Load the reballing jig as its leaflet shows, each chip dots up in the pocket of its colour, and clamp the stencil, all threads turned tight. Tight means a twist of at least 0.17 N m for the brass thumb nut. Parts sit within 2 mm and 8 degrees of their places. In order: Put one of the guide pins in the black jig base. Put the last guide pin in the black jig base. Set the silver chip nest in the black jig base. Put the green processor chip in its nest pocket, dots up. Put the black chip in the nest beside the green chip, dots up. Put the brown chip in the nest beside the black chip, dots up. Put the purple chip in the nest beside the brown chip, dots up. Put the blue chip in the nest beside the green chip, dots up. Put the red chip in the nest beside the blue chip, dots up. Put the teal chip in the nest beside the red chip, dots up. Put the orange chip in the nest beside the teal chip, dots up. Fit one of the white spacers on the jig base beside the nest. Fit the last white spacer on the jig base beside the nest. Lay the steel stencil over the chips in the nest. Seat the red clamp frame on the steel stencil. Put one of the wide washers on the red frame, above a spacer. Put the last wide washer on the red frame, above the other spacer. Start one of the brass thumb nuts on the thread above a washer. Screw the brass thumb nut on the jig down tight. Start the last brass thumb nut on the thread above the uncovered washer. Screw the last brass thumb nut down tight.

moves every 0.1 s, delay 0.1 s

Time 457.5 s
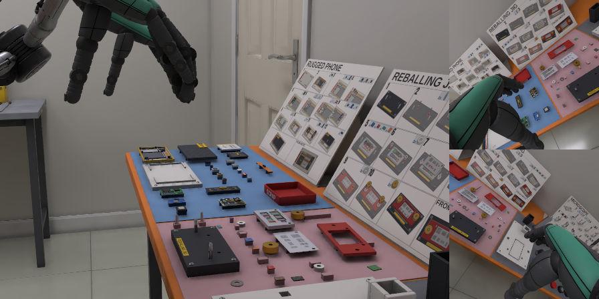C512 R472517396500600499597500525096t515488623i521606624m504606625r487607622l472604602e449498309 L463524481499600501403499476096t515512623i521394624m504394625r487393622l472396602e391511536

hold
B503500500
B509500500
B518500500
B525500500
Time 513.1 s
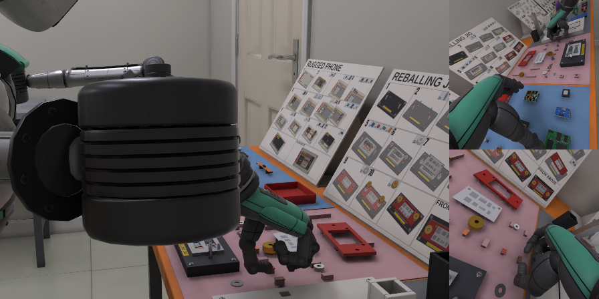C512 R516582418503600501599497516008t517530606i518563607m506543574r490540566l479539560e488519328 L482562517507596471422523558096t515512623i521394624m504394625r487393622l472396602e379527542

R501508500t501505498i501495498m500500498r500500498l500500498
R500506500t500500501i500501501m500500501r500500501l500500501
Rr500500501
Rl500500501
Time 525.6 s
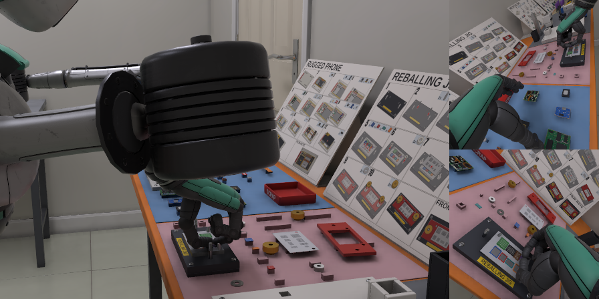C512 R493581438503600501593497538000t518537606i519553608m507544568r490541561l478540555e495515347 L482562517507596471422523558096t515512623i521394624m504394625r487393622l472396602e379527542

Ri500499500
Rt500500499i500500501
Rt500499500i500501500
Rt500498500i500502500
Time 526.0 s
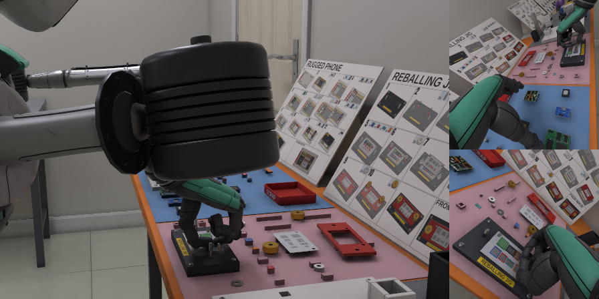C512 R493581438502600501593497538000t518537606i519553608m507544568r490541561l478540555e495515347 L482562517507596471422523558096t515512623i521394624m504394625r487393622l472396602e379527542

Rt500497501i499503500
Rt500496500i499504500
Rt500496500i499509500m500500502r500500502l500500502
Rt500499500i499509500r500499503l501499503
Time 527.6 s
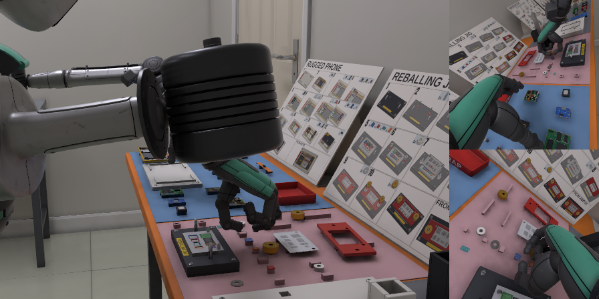C512 R507580453492600499598508517005t518532606i518562608m507543574r490540566l479539559e497516364 L482562517506596471422523558096t515512623i521394624m504394625r487393622l472396602e379527542

hold
hold
hold
R500503499500499500500
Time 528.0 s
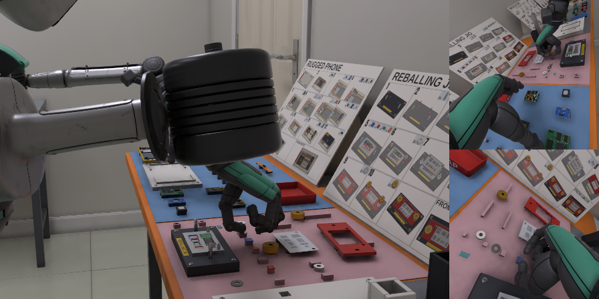C512 R507581453492600499599509515005t518532606i518562608m507543574r490540566l479539559e497516365 L482562517507596471422523558096t515512623i521394624m504394625r487393622l472396602e379527542

R499507499
R499509500500499500500
R499507500
R500504500
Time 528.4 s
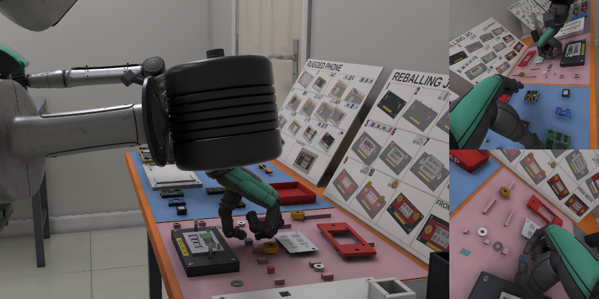C512 R507584453491600499598509516005t518532606i518562608m507543574r490540566l479539559e498518365 L482562517507596471422523558096t515512623i521394624m504394625r487393622l472396602e379527542

hold
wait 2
Rt500505500i501495500
hold
Ri501495500
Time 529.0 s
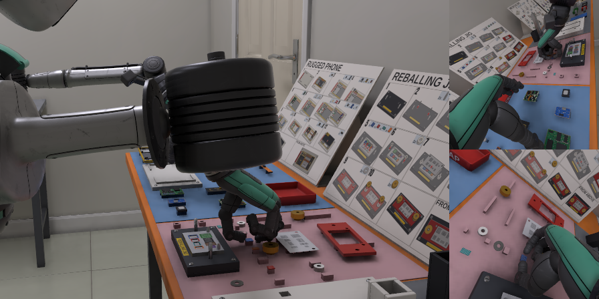C512 R507585453492600499598509516004t518533606i518561608m507543574r490540566l479539559e498518365 L482562517507596471422523558096t515512623i521394624m504394625r487393622l472396602e379527542

Rt500498500i500499500
Rt500500498i500498498m500500499r500500499l500500499
Rm500500497r500500497l500500498
Rt500502499i500498499l501500497
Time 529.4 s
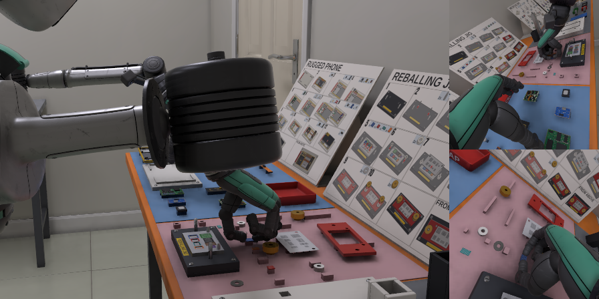C512 R507585453492600499598509516001t517534606i519558607m507543573r490540566l478539559e498518365 L482562517507596471422523558096t515512623i521394624m504394625r487393622l472396602e379527542

Rm500500497r500500497
R499499500501500496500m500500497r500500497l501501498
R498499500502500491500r500501498e499493503
R498499500502500490500i500497499l500501499
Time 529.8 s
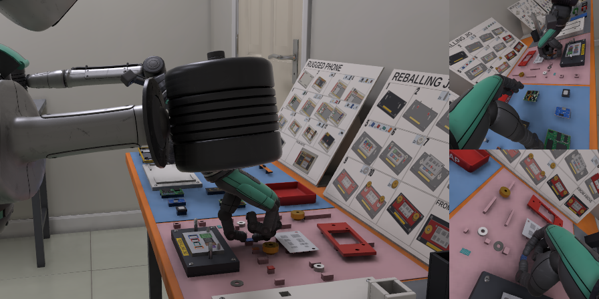C512 R507585453496600500599504516001t517534606i518558608m507544569r490540562l479540556e498518365 L482562517507596471422523558096t515512623i521394624m504394625r487393622l472396602e379527542

R498499500r500501499l500500499
hold
hold
R498493499
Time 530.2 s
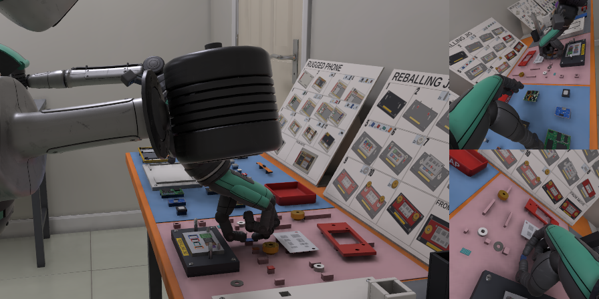C512 R507585453502600501599497516001t517535606i518558608m507543568r490541561l479540555e497516366 L482562517506596471422523558096t515512623i521394624m504394625r487393622l472396602e379527542

R495485498i501497498
R482482495t501502500
R467485493i500498499
R457490490t501503499e498492505
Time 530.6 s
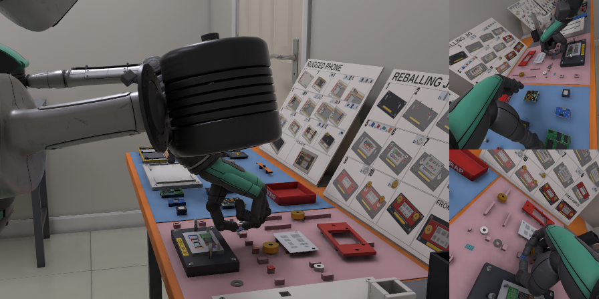C512 R502579452502600501599497516000t517535606i519556607m507543568r490541561l479540555e497514365 L482562517507596471422523558096t515512623i521394624m504394625r487393622l472396602e379527542

R456494490e498493508
R467502493e499498509
R481509496
R493508498
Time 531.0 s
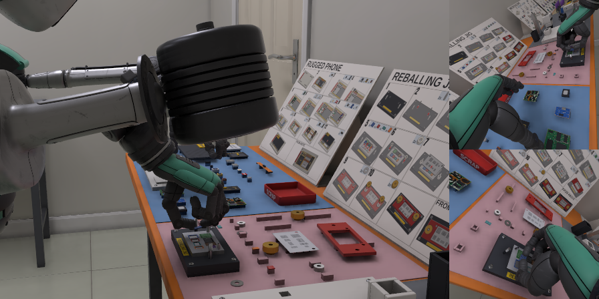C512 R486578449503600501599497516000t518535607i519556607m507543568r490541561l479540555e497512367 L482562517507595471422523558096t515512623i521394624m504394625r487393622l472396602e379527542

hold
R499500500
hold
hold
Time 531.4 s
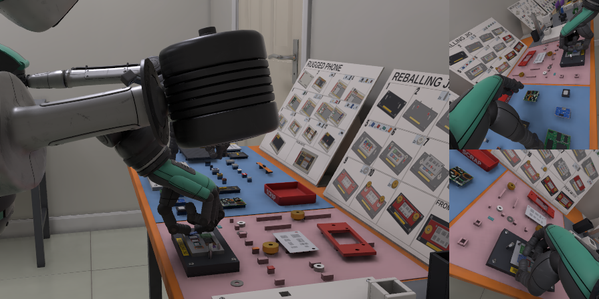C512 R485580448502600501599497516000t518535607i519556607m507543568r490541561l479540555e497513368 L482562517507596471422523558096t515512623i521394624m504394625r487393622l472396602e379527542

R500501499500499500500
R500502499
R500502499
R500502500
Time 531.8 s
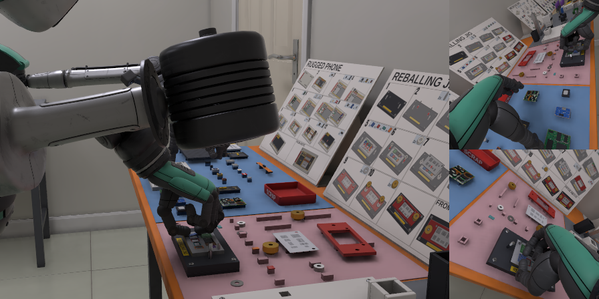C512 R485580448502600501598498517000t518535607i519556607m507543568r490541561l479540555e497513368 L482562517507596471422523558096t515512623i521394624m504394625r487393622l472396602e379527542

hold
hold
hold
Rt500501499i500499500
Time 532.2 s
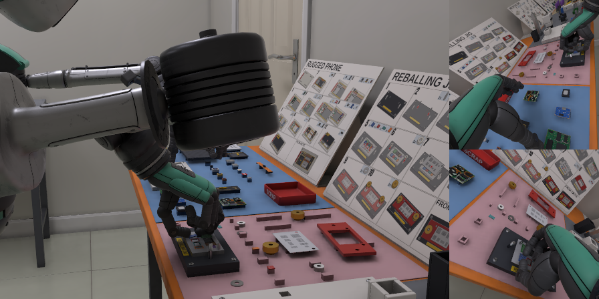C512 R485581448502600501599498517000t518535606i519556608m507543568r490541561l479540555e497514368 L482562517507596471422523558096t515512623i521394624m504394625r487393622l472396602e379527542

Rt500501500i500499500
Rt500499500i500501500
Rt500498500i500502500
Rt500496501i500503500
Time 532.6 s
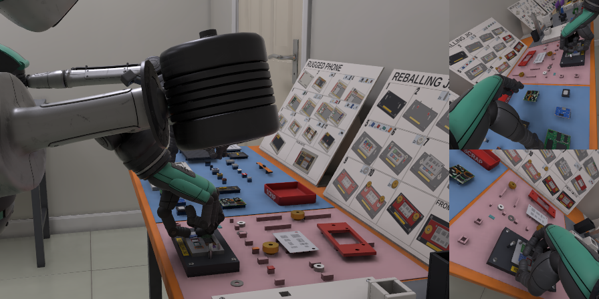C512 R485581448502600501599498517000t518535606i519557608m507543568r490541561l479540555e497514368 L482562517507596471422523558096t515512623i521394624m504394625r487393622l472396602e379527542

Ri499504500
Rt500494502i499506500m500500502r500500502l500500502
Rm500500504
Rt500495501m500500505l500500503
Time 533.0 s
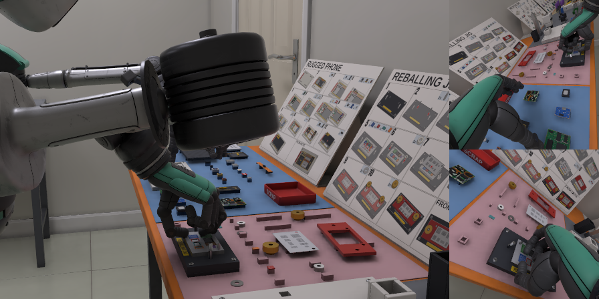C512 R485581448502600501599498517007t518531607i518562608m507543569r490541562l479540556e497514368 L482562517507596471422523558096t515512623i521394624m504394625r487393622l472396602e379527542

Rt500496499r500500502
R501495499l500500502
R504484497r499500502
R513481490t500502500
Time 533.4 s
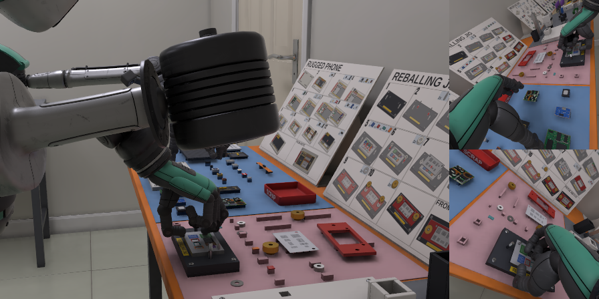C512 R485579448502600501599498517013t518526606i518564608m507543573r490541564l478540558e497513368 L482562517506596471422523558096t515512623i521394624m504394625r487393622l472396602e379527542

R527487480t500503500r500499501l500499501
R537495472t500503500r500499501e497498455
R541499469e494500454
R541502469r500500501l501500500e492504457
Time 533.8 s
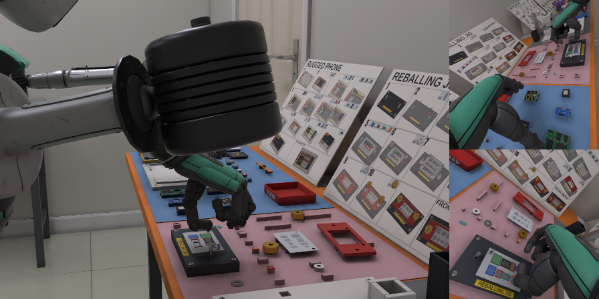C512 R498575439502600501599498517010t518529606i518564608m507543573r490540565l478539560e496511355 L482562517507595471422523558096t515512623i521394624m504394625r487393622l472396602e379527542

R539506471500501500500e492507462
R531511477e493507473
R519516486
R508513494
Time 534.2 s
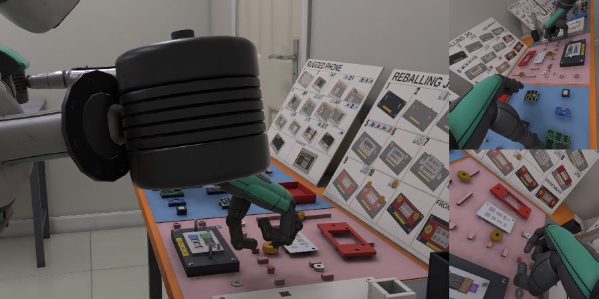C512 R513578428502600501599498516009t518530606i518564608m507543573r490540566l479539560e492514339 L482562517507596471422523558096t515512623i521394624m504394625r487393622l472396602e379527542

R501508498
hold
hold
hold
R500503500t500501500i500499500
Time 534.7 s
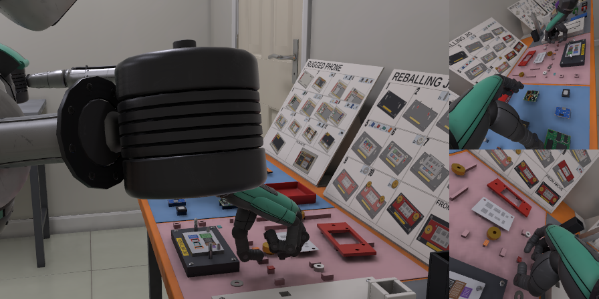C512 R514581427502600501599498516009t518530606i518564608m507543574r490540566l479539560e492516338 L482562517507596471422523558096t515512623i521394624m504394625r487393622l472396602e379527542

R500507500t500505498i501495498r500500499l500500499
R501509500t500502500i500498500r500499500l500499500
R501508500t500503499i500496499r500500499l500500499
Rt501509497i502492496m500500498r500501498l500501498
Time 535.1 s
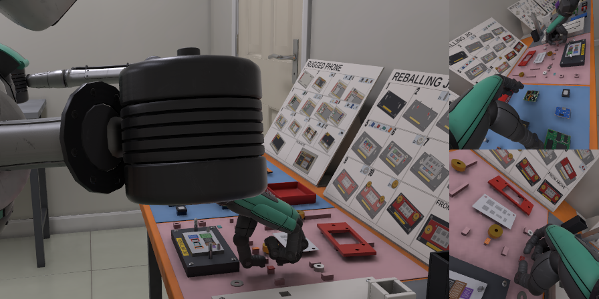C512 R514584427502600501599498516005t518532606i518561607m507543574r490540566l479539559e493517338 L482562517507596471422523558096t515512623i521394624m504394625r487393622l472396602e379527542

Rt500499500i500499500m499500501r500501500l500501500
Rt501504499i501496499m500500499r500500499l500500499
Rt500495503i499505503m500500502r500500502l500500501
Rt499499502i499502502l500499501
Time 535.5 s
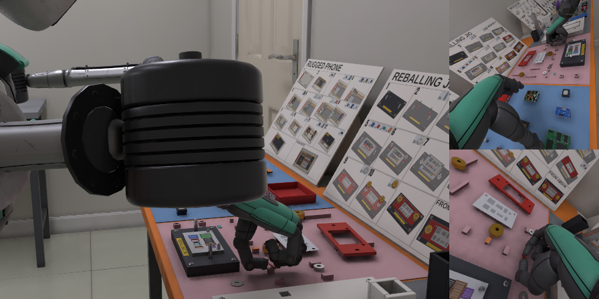C512 R514585427502600501599498516000t518536605i519557606m506543573r490540565l478539558e493517338 L482562517507596471422523558096t515512623i521394624m504394625r487393622l472396602e379527542

Rt499502502
hold
Rt500505500
Rt500504500
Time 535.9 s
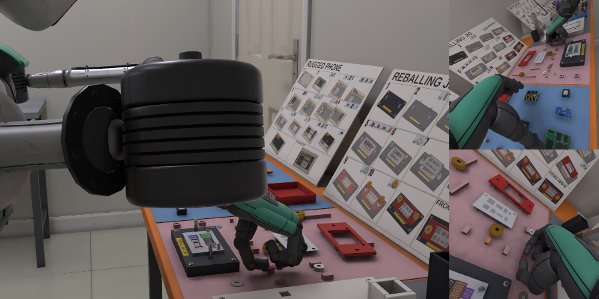C512 R514585427502600501599498516000t517537607i518560608m507543574r490541566l478539560e493517338 L482562517507596471422523558096t515512623i521394624m504394625r487393622l472396602e379527542

R500500500t500501498i500498499m500500499r500500499
Rt501501498i501497499m500500497r500500497l501501498
Rt501501498
Rm500500497r500500497l501500497
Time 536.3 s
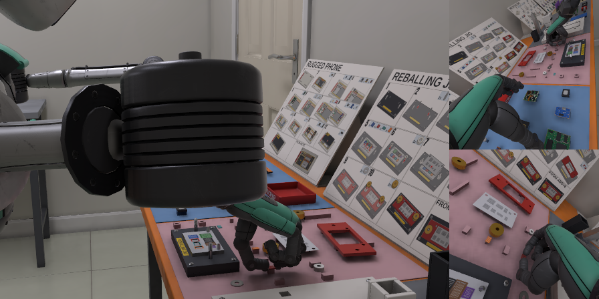C512 R514585427502600501599498516000t517537606i519558607m507543572r490541564l479539558e493517338 L482562517507596471422523558096t515512623i521394624m504394625r487393622l472396602e379527542

Rm500500497r500500497l500500498
Rt500502499l500500498
Rm500500498r500501498
Rl500501499
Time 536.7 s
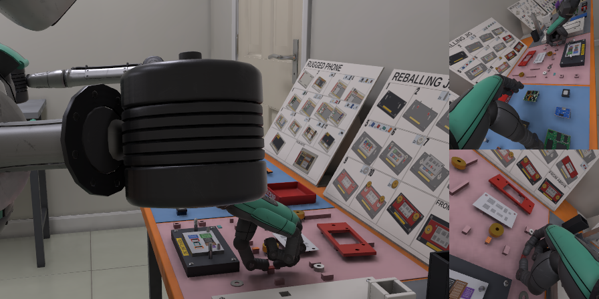C512 R514585427502600501599498516000t518537606i519558607m507543569r490541561l479539556e493517338 L482562517507596471422523558096t515512623i521394624m504394625r487393622l472396602e379527542

hold
hold
R500493500
R499487501
R492481504t500502499
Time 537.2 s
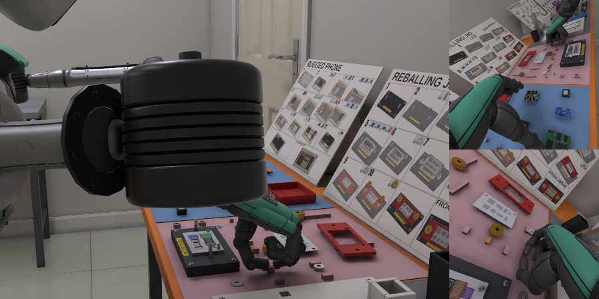C512 R514584427502600501599498516000t518538606i519557607m507543569r490541561l478540555e493517338 L482562517507596471422523558096t515512623i521394624m504394625r487393622l472396602e379527542

R484478509
R473481517i500499499e504486521
R464488523
R459493526
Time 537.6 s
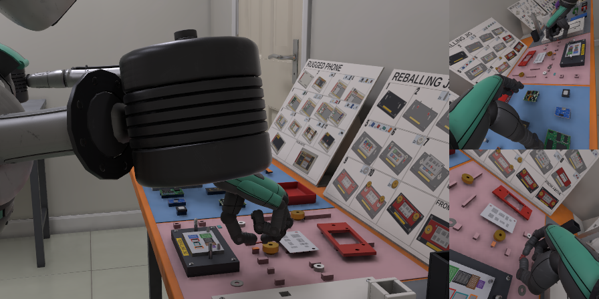C512 R507576431502600501599497516000t517538606i519558607m507543569r490541561l478540555e493513342 L482562517507596471422523558096t515512623i521394624m504394625r487393622l472396602e379527542

R460496526
R463502523
R469508519e502500536
R482513511500500500500
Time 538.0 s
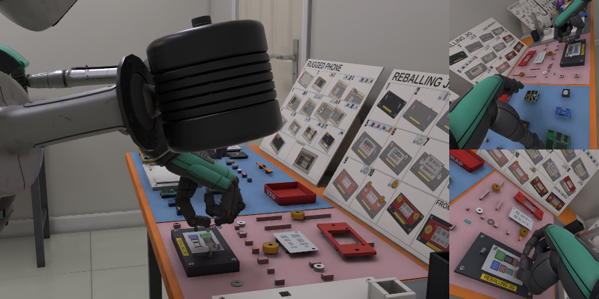C512 R491574442503600501599497516000t517538606i519558607m507543569r490541561l478540555e496511358 L482562517507596471422523558096t515512623i521394624m504394625r487393622l472396602e379527542

R494515504
R500510500
hold
hold
